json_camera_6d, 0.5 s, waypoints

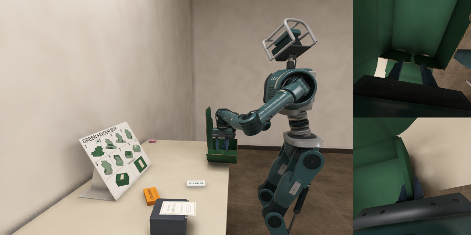R 334 202 1533, -32 92 25, 27 -16 95, 9. L 269 184 1288, 1 99 16, 96 4 -28, 45. Base. Camera 1266, -4 -99 -16
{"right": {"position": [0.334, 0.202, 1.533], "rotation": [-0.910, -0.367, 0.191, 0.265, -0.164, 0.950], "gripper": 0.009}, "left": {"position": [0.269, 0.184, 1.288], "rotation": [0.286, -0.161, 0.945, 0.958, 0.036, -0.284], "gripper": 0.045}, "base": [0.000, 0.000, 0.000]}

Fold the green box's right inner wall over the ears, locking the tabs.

{"right": {"position": [0.333, 0.219, 1.536], "rotation": [-0.913, -0.366, 0.182, 0.256, -0.164, 0.953], "gripper": 0.007}, "left": {"position": [0.270, 0.197, 1.289], "rotation": [0.286, -0.159, 0.945, 0.958, 0.019, -0.287], "gripper": 0.048}, "base": [0.000, 0.000, 0.000]}
